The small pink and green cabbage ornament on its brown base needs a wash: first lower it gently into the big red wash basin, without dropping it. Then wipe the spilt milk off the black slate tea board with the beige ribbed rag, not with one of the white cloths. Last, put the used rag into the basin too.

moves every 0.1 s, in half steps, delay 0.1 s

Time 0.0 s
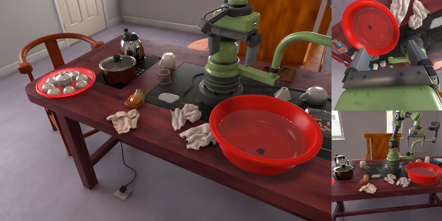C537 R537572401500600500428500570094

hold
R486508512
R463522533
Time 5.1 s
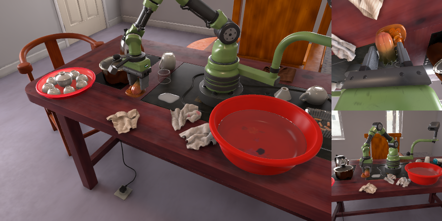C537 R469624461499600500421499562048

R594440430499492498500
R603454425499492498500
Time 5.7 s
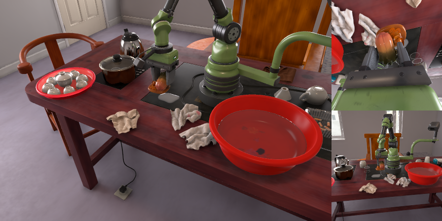C537 R497610440499600500417499555048

R607474420499492498500
R609478419499492498500
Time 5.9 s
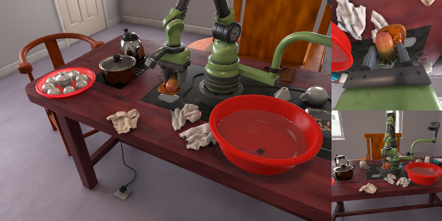C537 R504608435499600500416499554048

R609482419499492498500
R609486419499492498500
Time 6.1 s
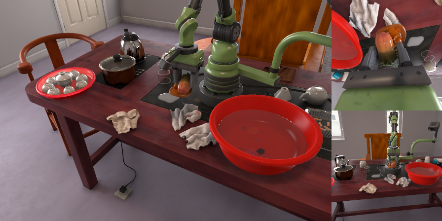C537 R513606428499600500415499552048

R609490419499492498500
R611494418499492498500
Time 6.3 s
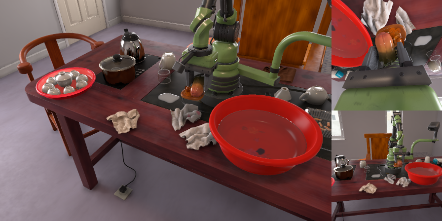C537 R522605421499600500413499550048

R611498418499494498500
R611500418499494498500
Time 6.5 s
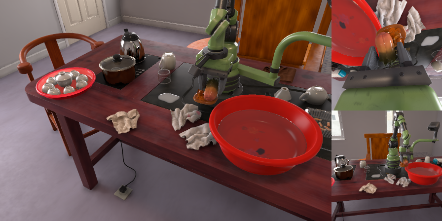C537 R532604414499600500412499548048

R610500417499492498500
R611504418499492498500
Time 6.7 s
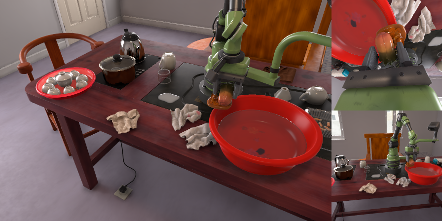C537 R541604407499600500411499546048

R605512421499492498500
R601522426499494498500
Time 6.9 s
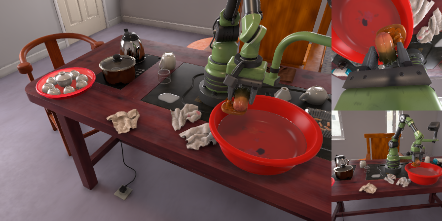C537 R551604400499600500410499544048

R590538431499494498500
R579554440
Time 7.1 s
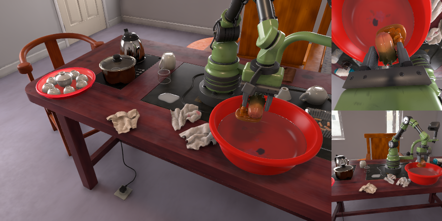C537 R559606394499600500409499542048

R561572454
R544584468
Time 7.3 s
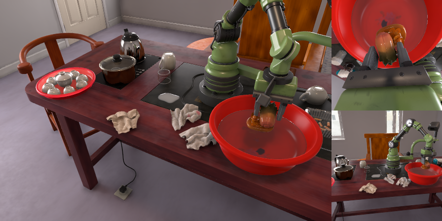C537 R566611389500600501409499541048

R526590481
R513590491
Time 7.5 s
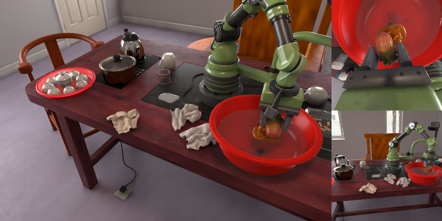C537 R569619386500600500409500541048

R504586495
R502578499
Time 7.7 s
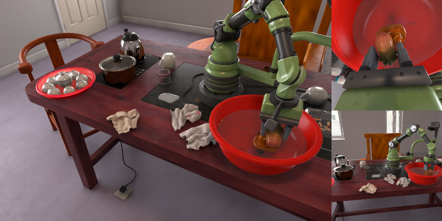C537 R570627385500600500409500541048

R500562500
R500544500
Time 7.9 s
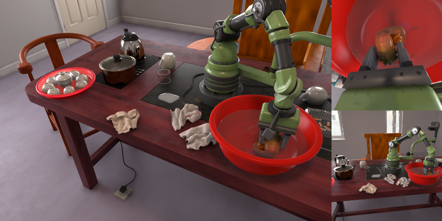C537 R570633385500600500409500541048

R500532500
R500524500
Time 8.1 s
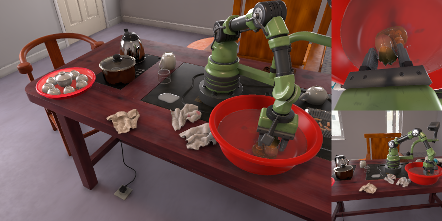C537 R570637385500600500409500541048

R500516500
hold
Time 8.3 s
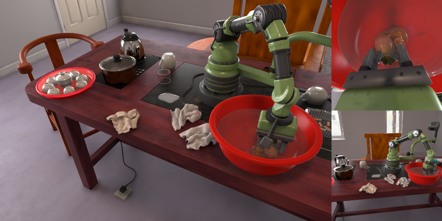C537 R570639385500600500409500541048

hold
hold
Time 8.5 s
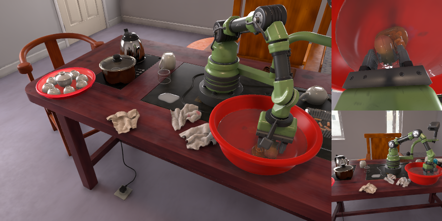C537 R570640385500600500409500541048

R500500500500500500526
hold
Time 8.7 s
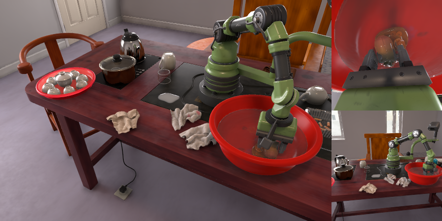C537 R570640385500600500409500541054

hold
hold
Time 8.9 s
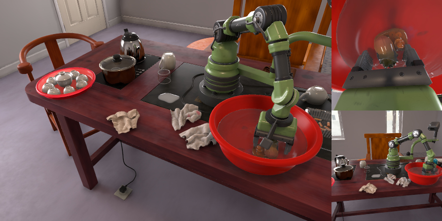C537 R570640385500600500409500541074

hold
hold
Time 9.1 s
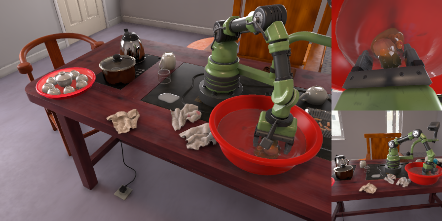C537 R570640385500600500409500541074

R500468500
R500432500
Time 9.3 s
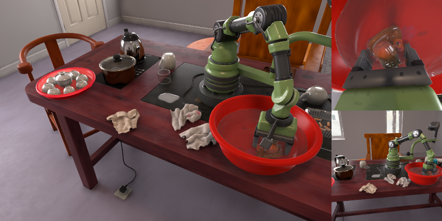C537 R570639385500600500409500541074

R496398502500502500500
R489384506
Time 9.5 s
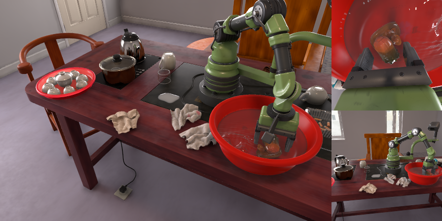C537 R570633385500600500409500541074

R466388516
R438404528500502500497
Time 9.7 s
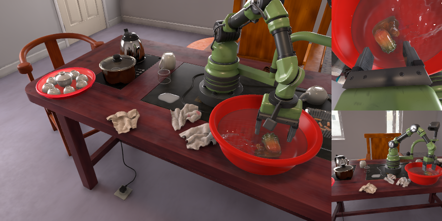C537 R569622386500600500409500542074

R411436541
R392466548500504500500
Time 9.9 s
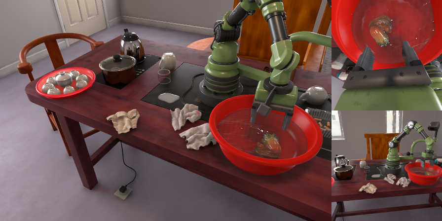C537 R561613389500600499409501542071

R383488553
R380498555503504501496
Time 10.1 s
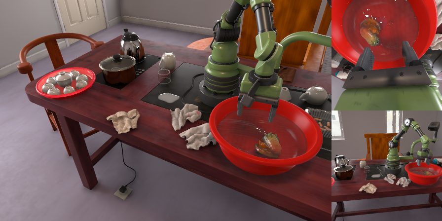C537 R551611394501600499410501543071

R378502556
R377502554501502502500
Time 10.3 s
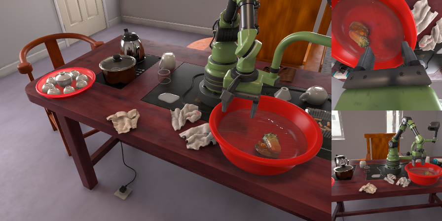C537 R543611397501600500410501544067

R377502554501502502500
R378502556501502502496
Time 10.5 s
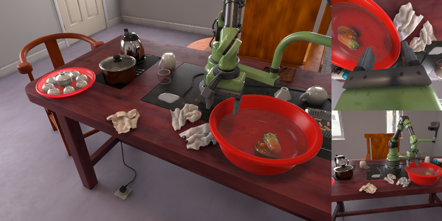C537 R533611402501600500410501544067

R378504556501502502500
R378504556501502502500
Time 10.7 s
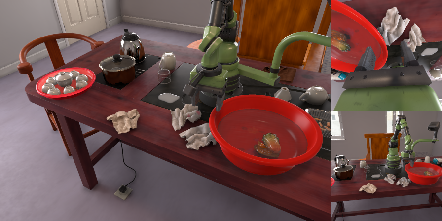C537 R522612406501600500411501545063

R377504554501504502500
R377502554501504502496
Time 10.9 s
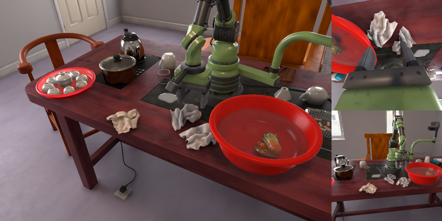C537 R509612412501600500411501546063

R378502556
R380504555
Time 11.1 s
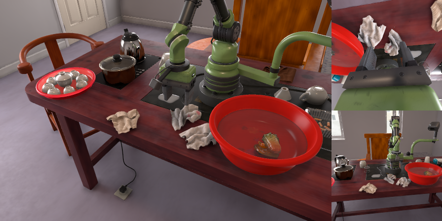C537 R501612416501600500411501546059

R378504556501502502500
R378506556501502502496
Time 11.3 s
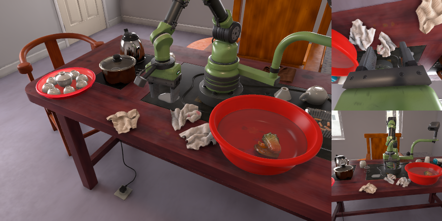C537 R488612421501600500412501547059

R380512555501504502500
R383518553
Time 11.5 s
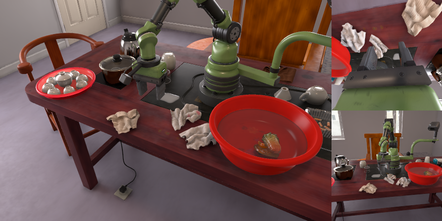C537 R480613425501600500412501547055

R390532549
R399546545500502500496
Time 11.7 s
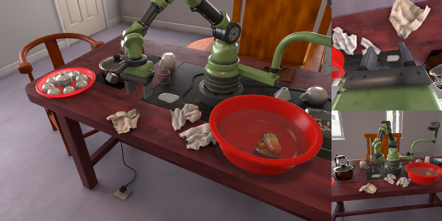C537 R468615430500600500412501548055

R420566536
R442578527501502502500
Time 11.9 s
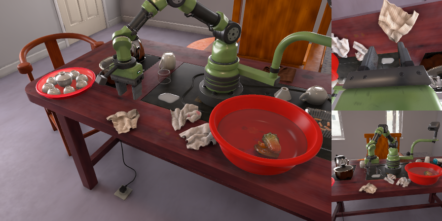C537 R460620434501600500413501549051

R468578517501502502500
R486566508
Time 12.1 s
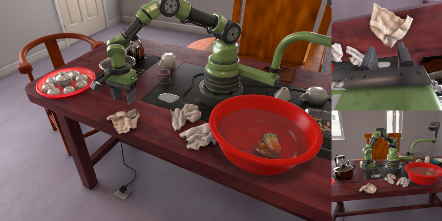C537 R457626435501600500413501549051

R495542503
hold
